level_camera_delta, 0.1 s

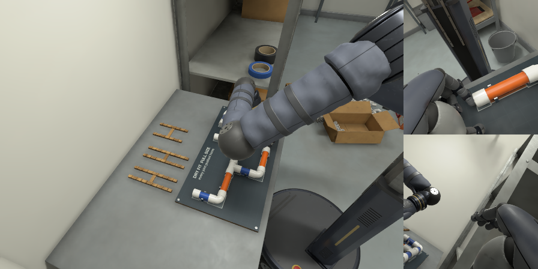R 466 548 735, -86 50 11, -50 -86 6, 96, tips 15 -12 123, 21 106 124, 4 106 125, -13 107 122, -28 104 102. L 215 669 570, -9 97 -24, -93 0 36, 17, tips 15 -24 124, 17 -68 125, 6 -44 74, -10 -40 66, -21 -39 60. Camera 700, -1 73 68, 100 1 0

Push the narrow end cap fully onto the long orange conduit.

R500500500t500500500i500500500m500500500r500500500l500500500 L502493505500501500499t500500500i502502500m500500500r500500500l500499500
